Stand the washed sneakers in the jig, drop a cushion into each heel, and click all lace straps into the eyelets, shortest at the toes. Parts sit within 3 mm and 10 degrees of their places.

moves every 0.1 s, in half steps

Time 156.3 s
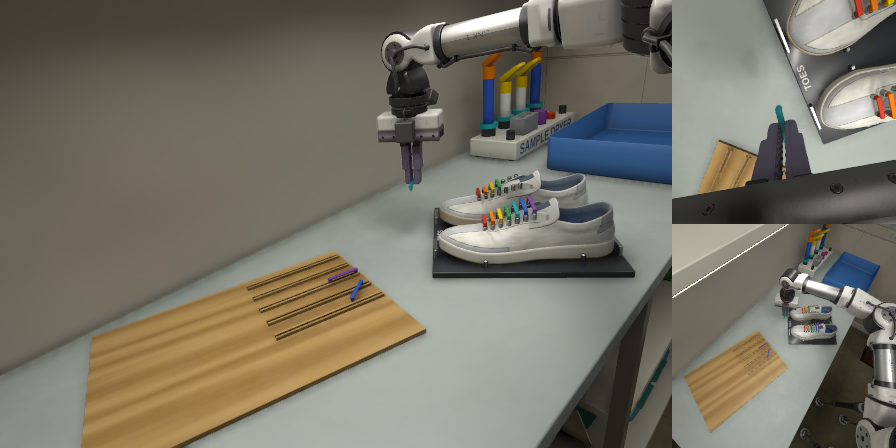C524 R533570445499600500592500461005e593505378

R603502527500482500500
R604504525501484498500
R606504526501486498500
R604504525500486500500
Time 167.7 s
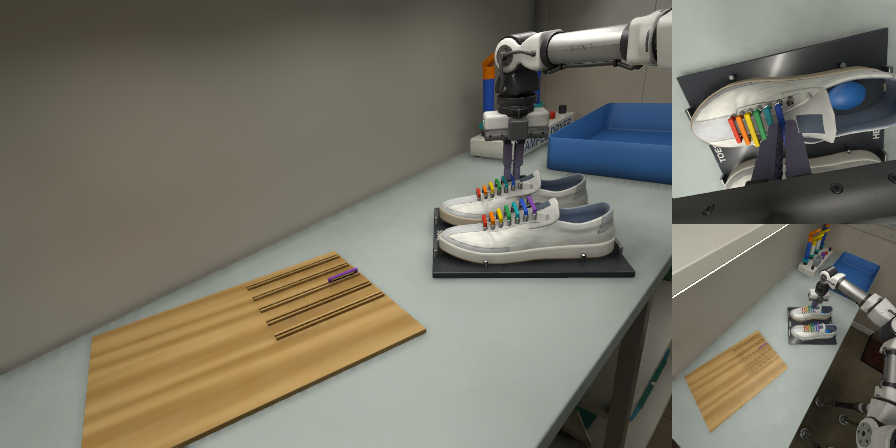C524 R580578455498600501598503479005e612516370

R499512497
R499504497497500501510
R499502497497500501508
hold
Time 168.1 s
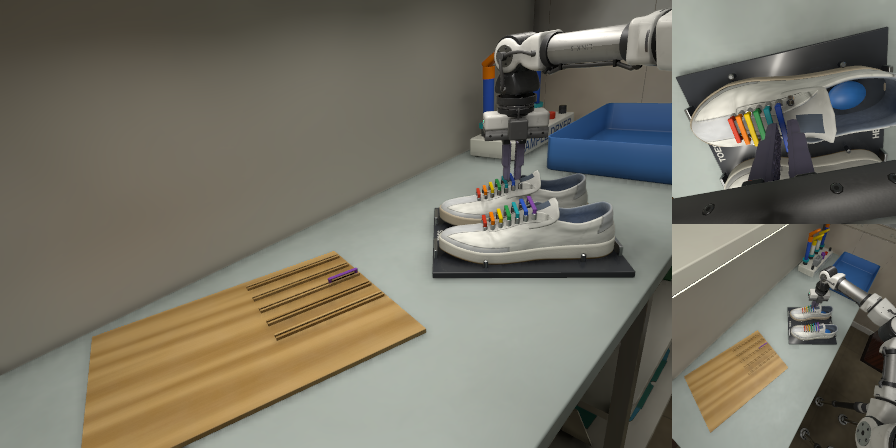C524 R580579455497600500598502479015e612516370

hold
R500496500
R499486502
R496474499
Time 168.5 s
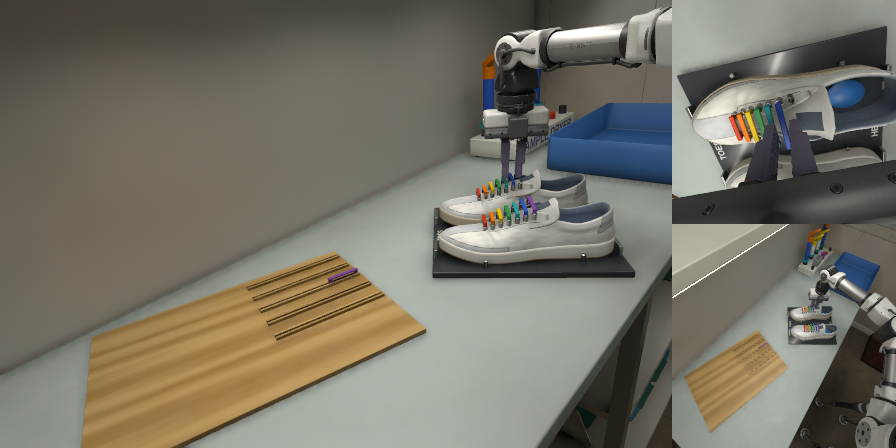C524 R580577454497600500598503479013e612516370

R478468490
R456470479502500501506
R427478469500506500500
R406484460500516500500
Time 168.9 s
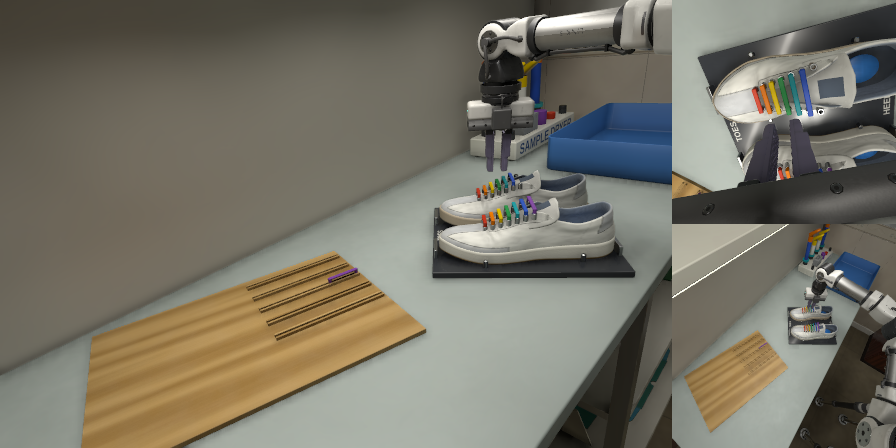C524 R569571450497600500597503476019e612512369

R395490455500524500500
R396494453500528500500
R397496456498532499500
R395498455498536499500
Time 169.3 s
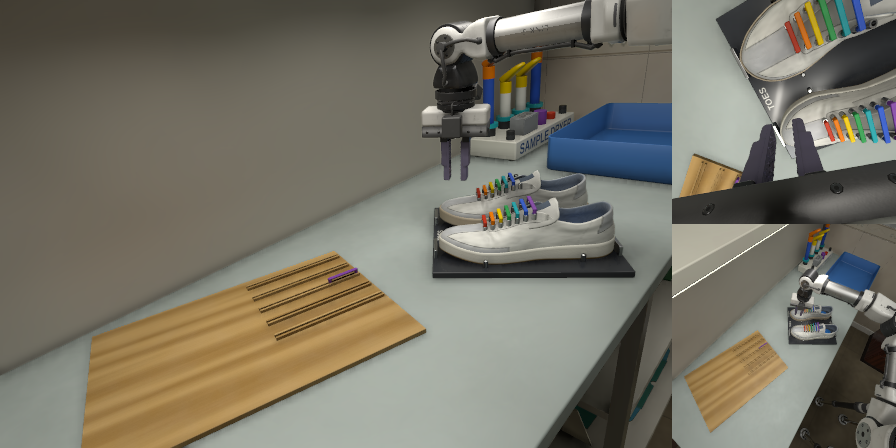C524 R549570441498600501591502459019e607507371

R398498454498538499500
R400500455499538502500
R401504456499538502500
R401506456500538500500
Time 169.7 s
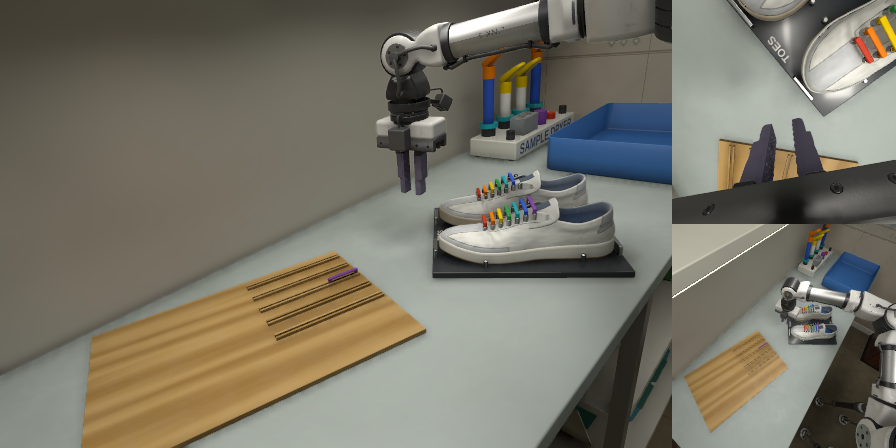C524 R525570430499600501574501433019e598503375

R400512455498538499500e444500525
R397520456497538501500e439504526
R399532457499536502500e434506525
R405542459500532500500e434508522
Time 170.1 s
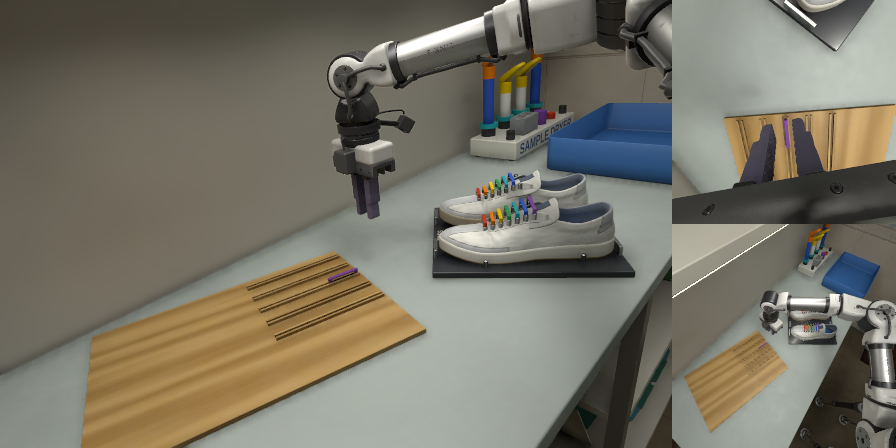C524 R504575421499600500553500415019e585503380

R418560463500524500500e438524523
R433576471500518500500
R458576481499510502500
R480562491499504502500
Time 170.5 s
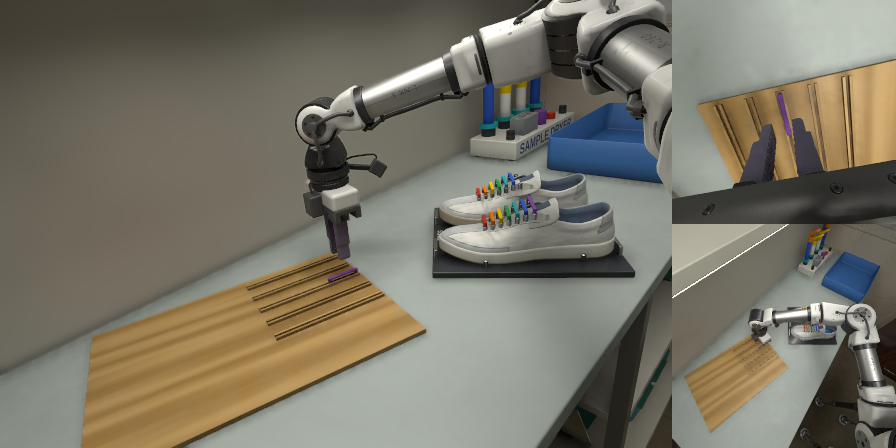C524 R492590416500600500543500410019e574509384

R494536498
hold
hold
hold
hold
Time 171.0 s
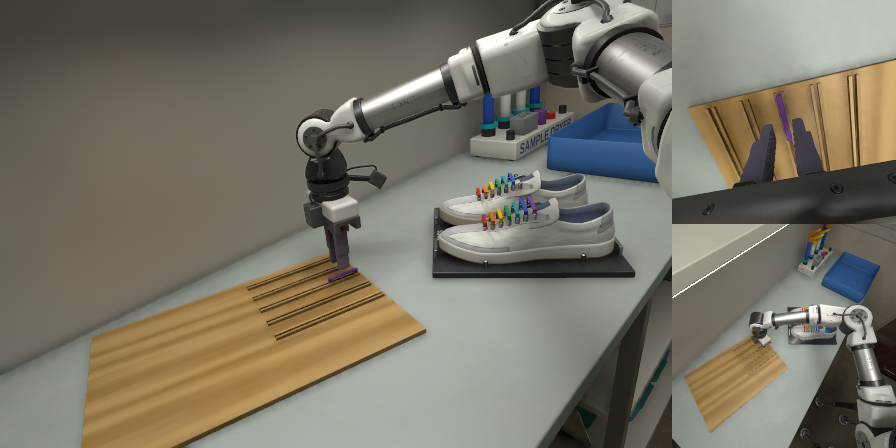C524 R491593416499600500543500410019e573512385

R503512499501500498500
R504524501499500497500
R503528499
R503522499
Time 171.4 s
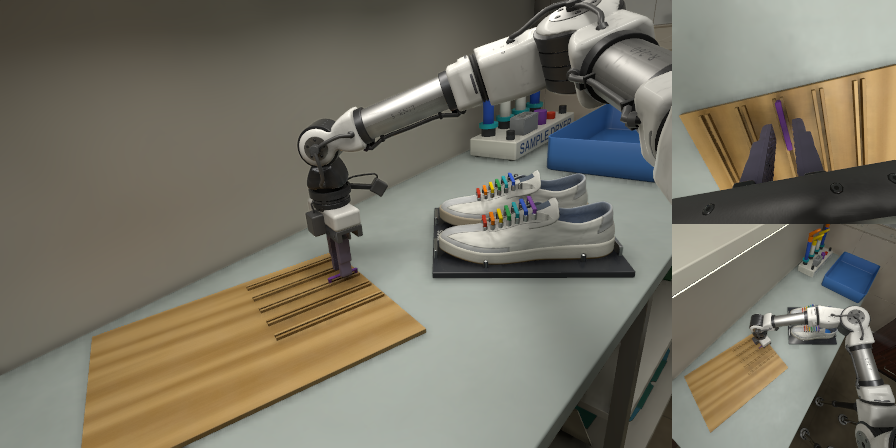C524 R492598416500600499543499410019e572513385

hold
R500502500
hold
R499500502500500500481
hold
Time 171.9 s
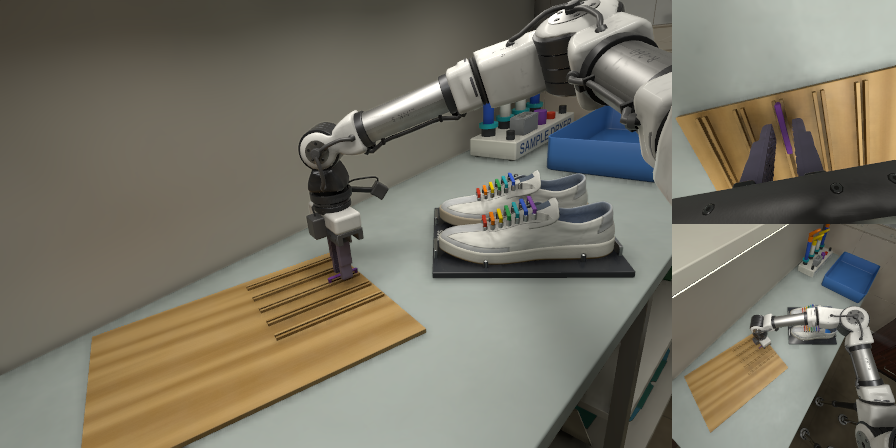C524 R492599416500600499543499410019e572514386

hold
hold
hold
hold
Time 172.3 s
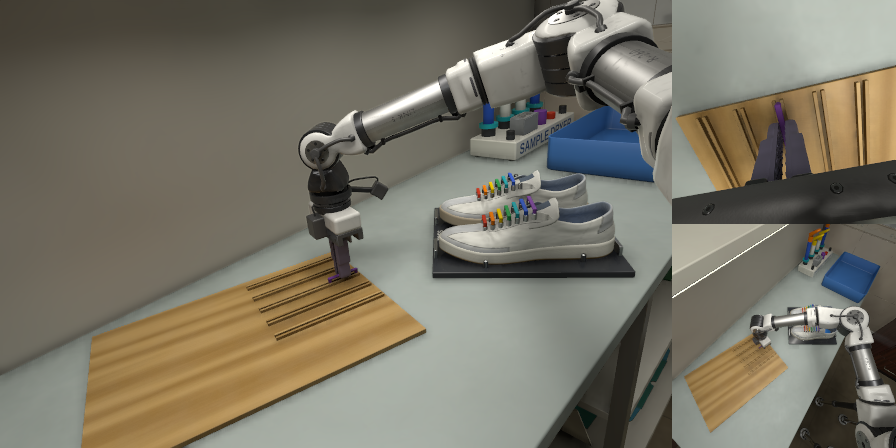C524 R492599416500600499543499410005e572514386

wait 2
R500492500
R500480500
R506456502500498500500
R515428506500494500500
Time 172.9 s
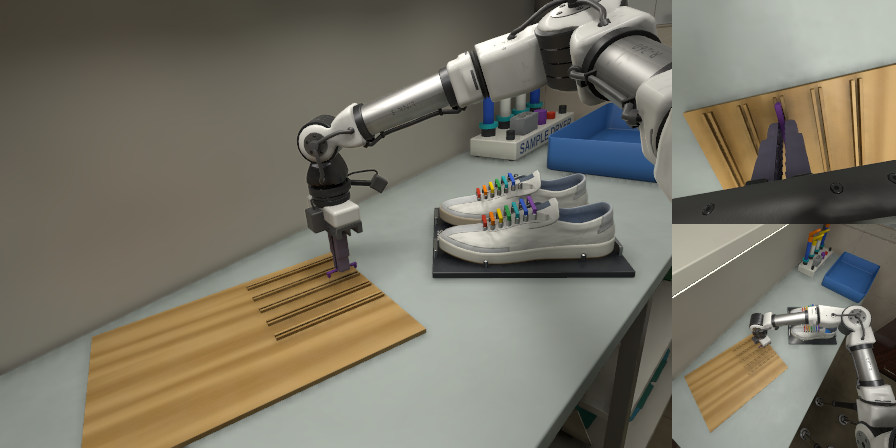C524 R492596416500600499543499410005e573512385

R533414513500490500500
R553416522500482500500
R573430531500476500500
R587446536500474500500
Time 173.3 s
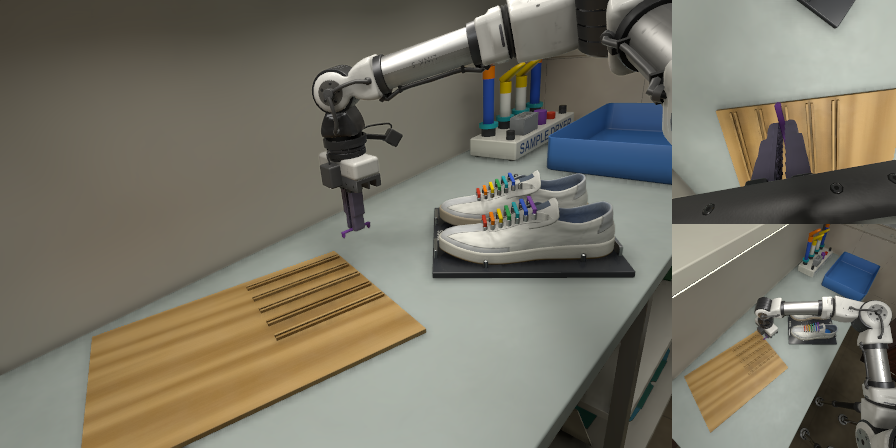C524 R502577420500600500554500416005e582503381

R594462540500472500500
R597474542500468500500
R601484543500466500500
R603490544501466498500
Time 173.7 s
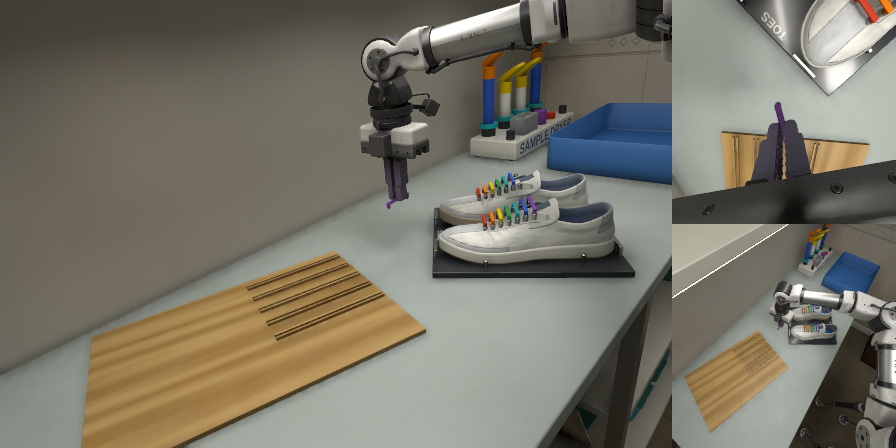C524 R523570429499600500572500431005e596502376

R601496543501464498500
R601498543500464500500
R601500543500466500500
R603500544500468500500
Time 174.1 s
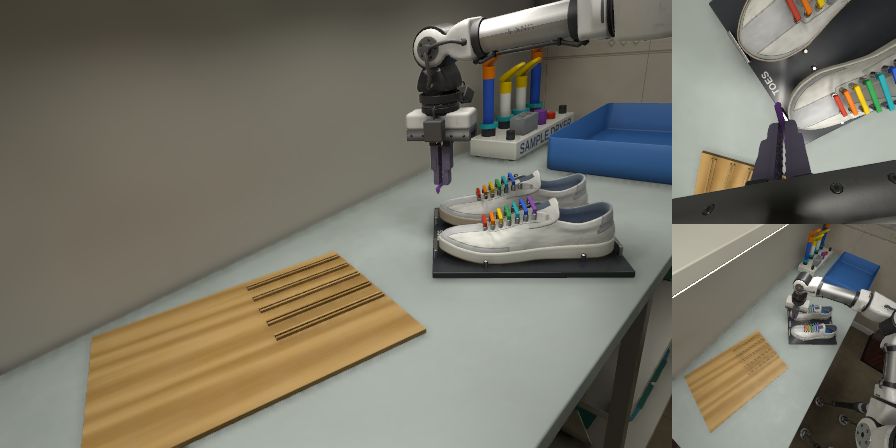C524 R545570438499600500587500451005e606505371

R603502544501468498500
R601504543501470498500
R601504543500474500500
R601502543500478500500
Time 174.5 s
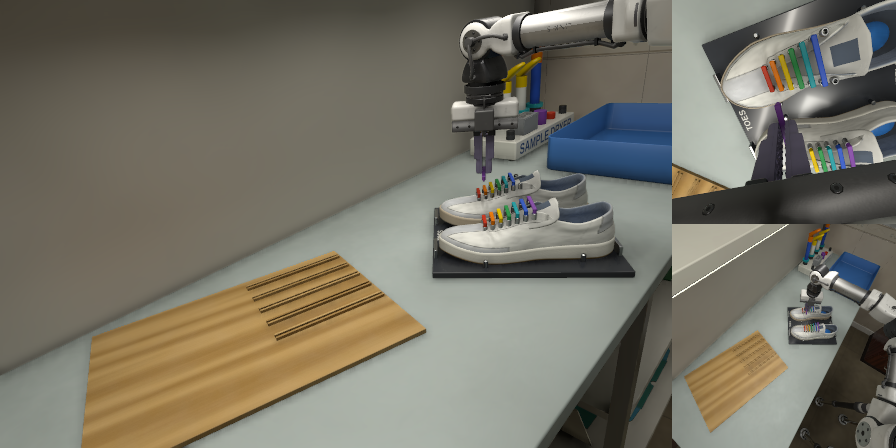C524 R567570447499600500596501471005e611509369

R592504539500484500500
R575506532501490498500
R550510522
R522518510
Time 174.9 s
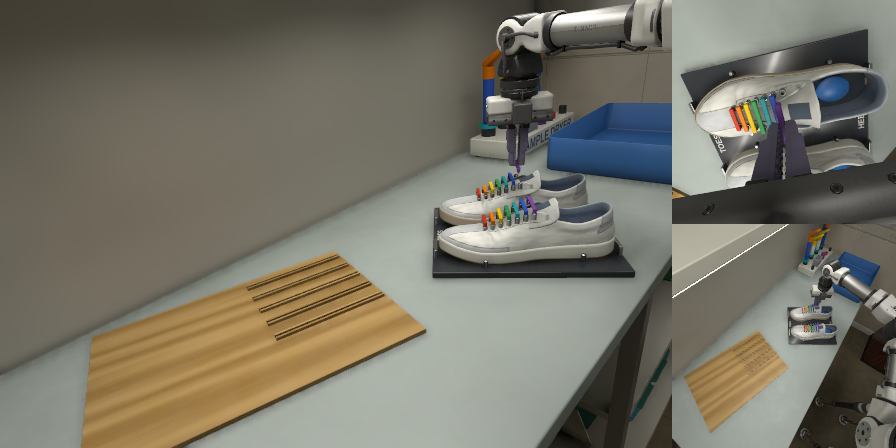C524 R583571454499600500598501479005e612512369

R503520502
R500514500
R500508500
hold
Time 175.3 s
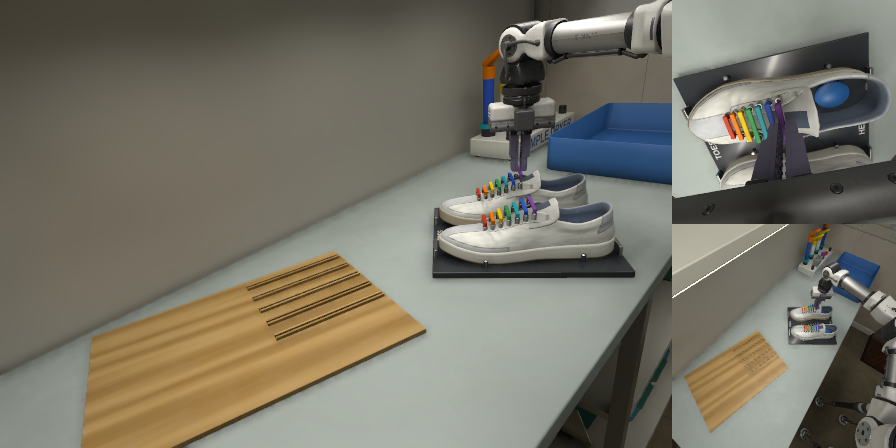C524 R583575454500600500598500479005e613513369

hold
hold
R500504500501500503500
R502508501499500504500
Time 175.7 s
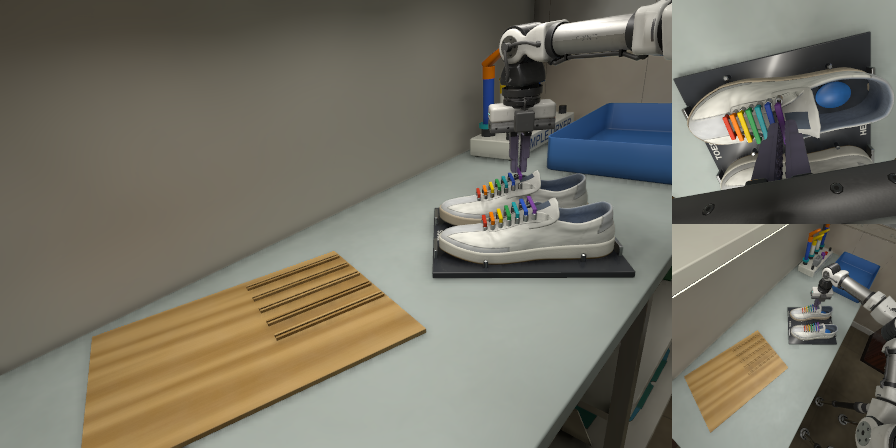C524 R583575454499600500598501479005e613513369

R502510501
R500510500
R498512499
R500514500
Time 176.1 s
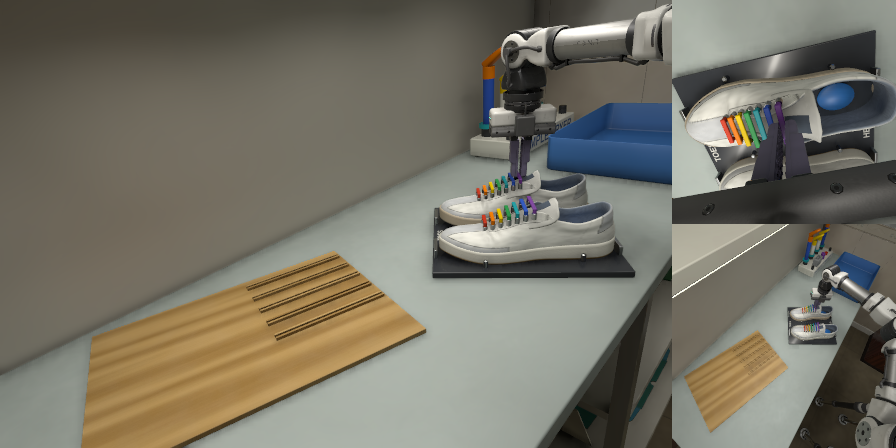C524 R583577454498600500598502479005e613515369

R500516500
R500522500
R500524500
R500522500
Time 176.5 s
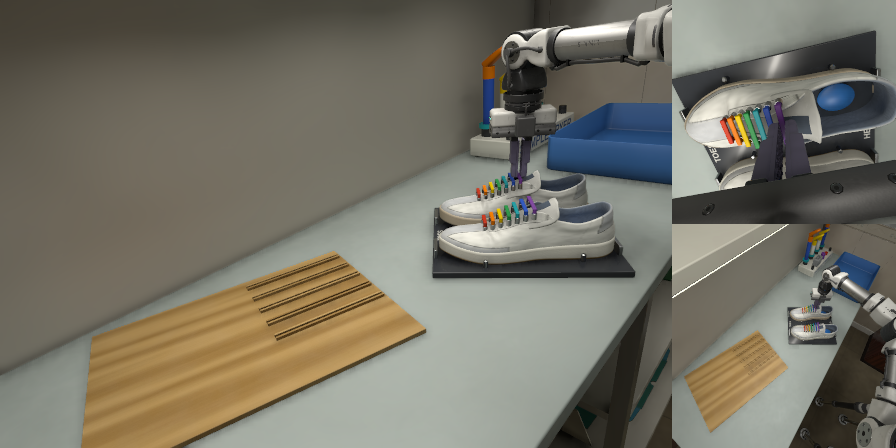C524 R583577454498600500598502479005e613515369

hold
hold
R500512500
R500502500499500502510
R500500500500500500508
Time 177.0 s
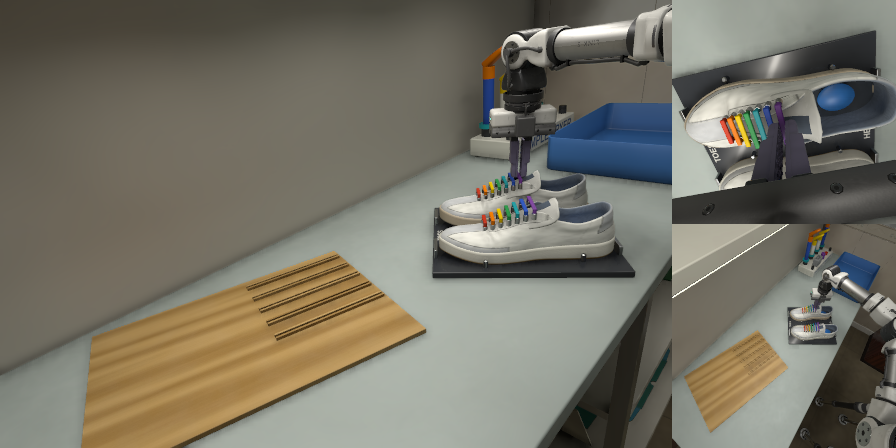C524 R583577454497600500598503479005e613515369

hold
hold
R500498500
R500486500
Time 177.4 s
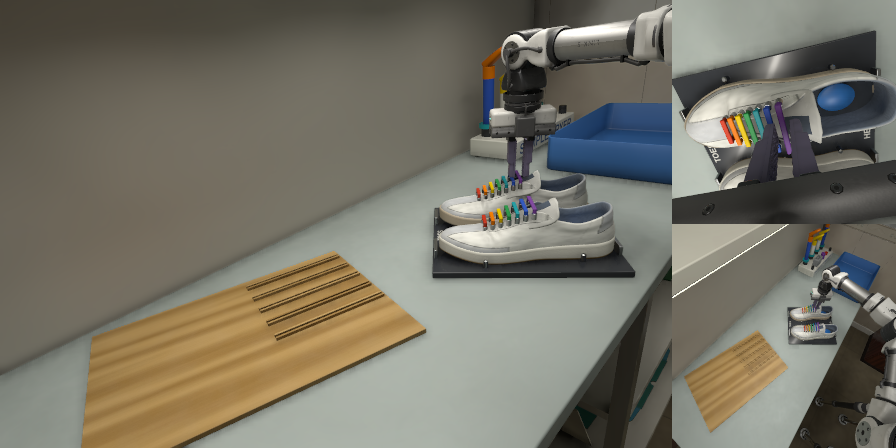C524 R583577454498600500598502479013e613515369

R500470500500500500540
R501452498500500500540
R500438500499500502540
R500414500499500502540
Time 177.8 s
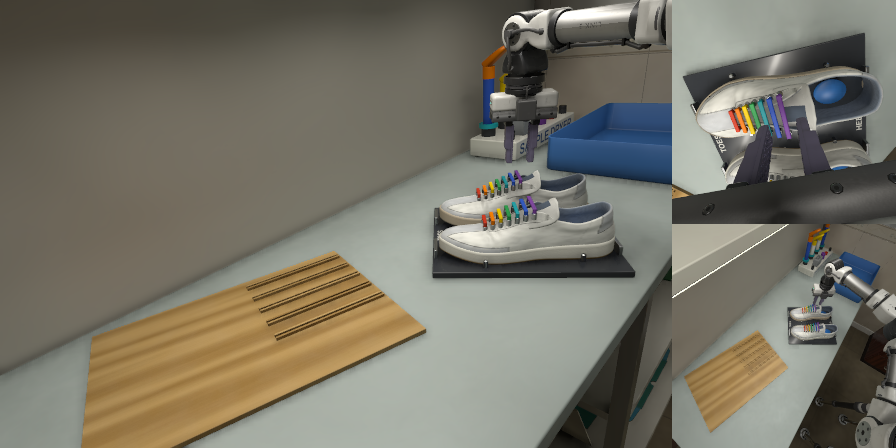C524 R584568454497600500598503479035e613510368

R500400500500500500540
R500408500500500500540
R500432500500500500540
R500464500498500499540
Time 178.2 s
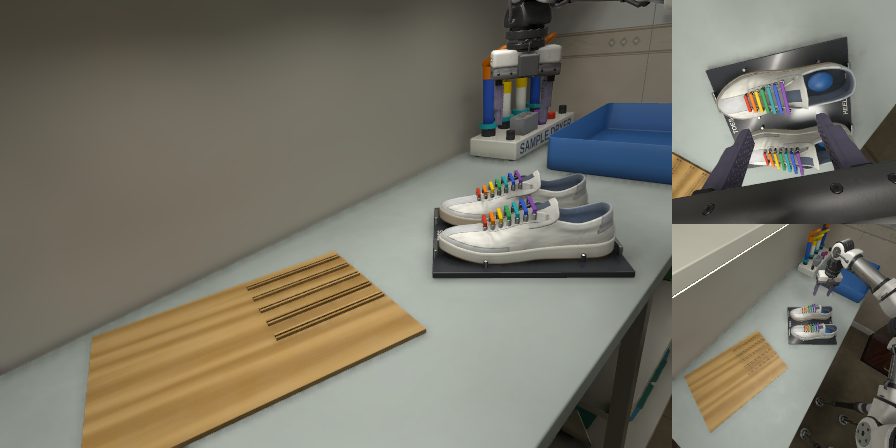C524 R584550454497600500598503479075e609502368

R500488500498500499536
R500500500
hold
hold
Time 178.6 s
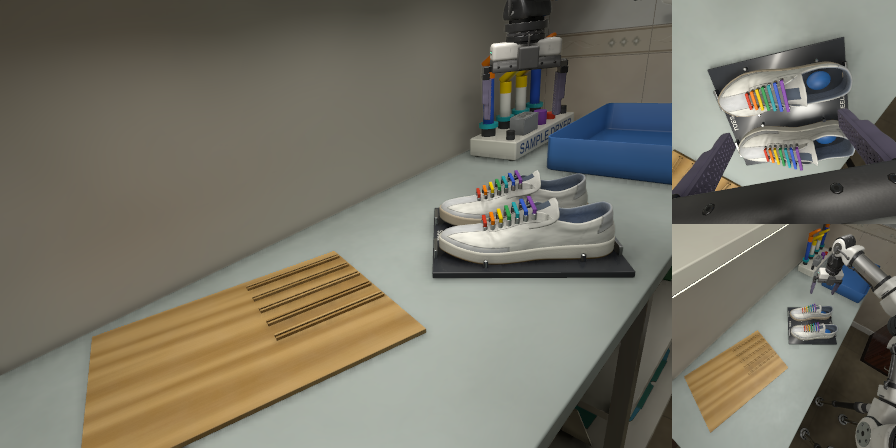C524 R584548454498600499598502479110e608502368

hold
hold
hold
hold
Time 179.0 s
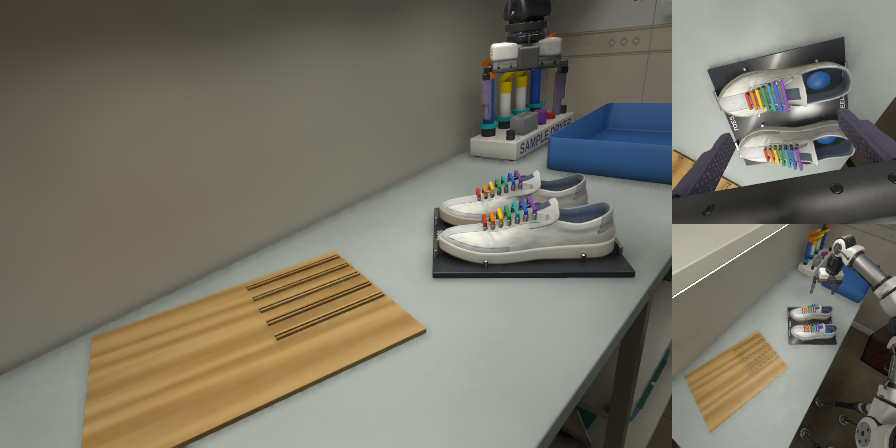C524 R584548454498600499598502479110e608502368

hold
hold
hold
hold
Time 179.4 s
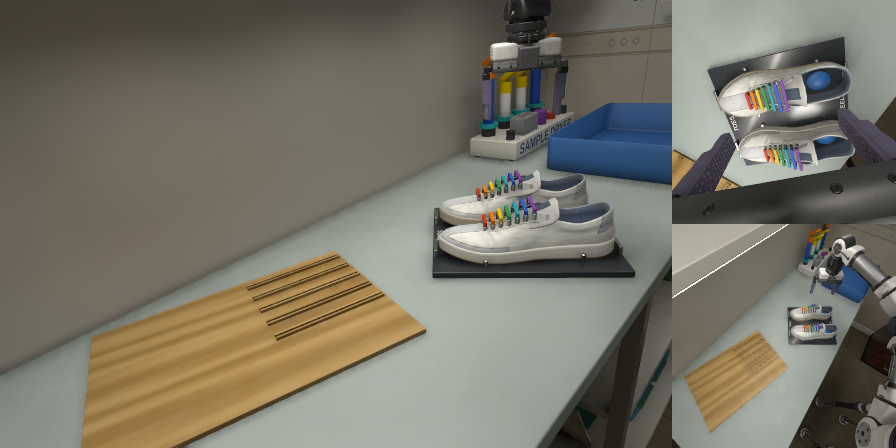C524 R584548454498600499598502479110e608502368

done
